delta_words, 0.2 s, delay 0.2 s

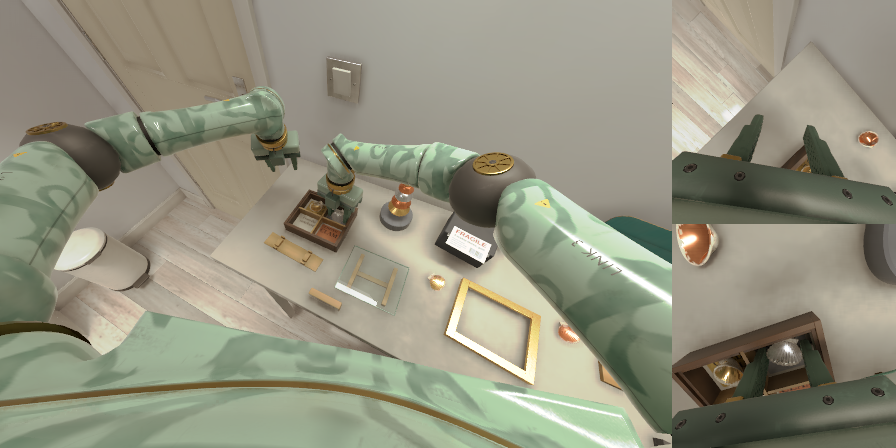R 8 533 380, -2 100 -3, 84 0 -54, 41. L -150 448 491, -3 95 30, 99 0 12, 52. Base. Camera 552, 0 84 55, 100 0 0

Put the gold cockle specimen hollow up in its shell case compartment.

R up 1 near 1 ccw 8 close 3 L right 0 B500500500
